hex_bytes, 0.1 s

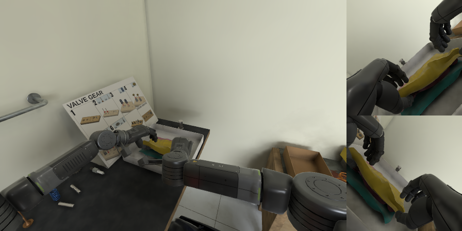R 16 451 495, 11 87 48, 11 -49 86, 28, tips 14 26 124, 21 68 125, 4 69 125, -13 69 121, -28 71 109. L -108 451 566, 35 86 36, -61 50 -62, 28, tips 15 -26 124, 21 -68 125, 4 -68 125, -13 -69 122, -28 -71 109. Base. Head 9 20. Camera 503, -1 48 88, 100 2 0

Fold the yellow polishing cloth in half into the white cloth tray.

80A7F87F4800800800B6280080080080080080080080080080080080080080080080880C7F5800800800B66800800800800800800800800800800800800800800800800800800800800
